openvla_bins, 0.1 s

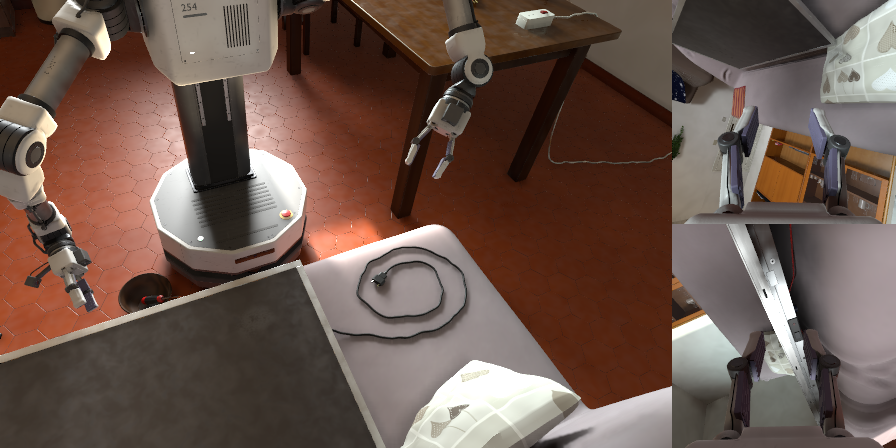R -592 185 1103, 53 78 -32, 4 35 94, 40. L 185 -122 975, -46 89 -1, 89 46 0, 53. Camera 1465, 7 -68 -73

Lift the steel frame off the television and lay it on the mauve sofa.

131 133 125 116 115 123 106 125 119 118 121 144 126 140
